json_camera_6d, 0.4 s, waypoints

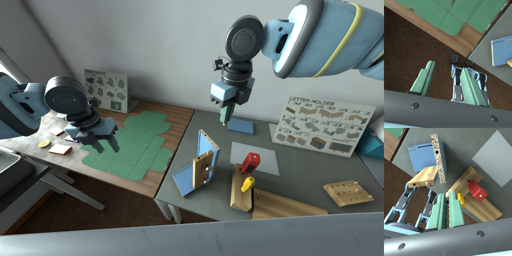R 106 -32 404, 1 71 71, 81 -42 41, 6. L -290 72 444, -1 72 70, 100 -3 4, 44. Base. Head -3 45. Camera 1421, 0 -71 -70
{"right": {"position": [0.106, -0.032, 0.404], "rotation": [-0.582, -0.573, 0.577, 0.813, -0.416, 0.408], "gripper": 0.006}, "left": {"position": [-0.290, 0.072, 0.444], "rotation": [-0.056, -0.698, 0.714, 0.998, -0.035, 0.045], "gripper": 0.044}, "base": [0.000, 0.000, 0.000], "head": [-0.052, 0.778]}

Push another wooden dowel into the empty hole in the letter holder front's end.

{"right": {"position": [0.050, 0.047, 0.416], "rotation": [-0.583, -0.577, 0.573, 0.813, -0.412, 0.413], "gripper": 0.000}, "left": {"position": [-0.290, 0.072, 0.443], "rotation": [-0.055, -0.699, 0.713, 0.998, -0.033, 0.044], "gripper": 0.044}, "base": [0.000, 0.000, 0.000], "head": [-0.052, 0.778]}
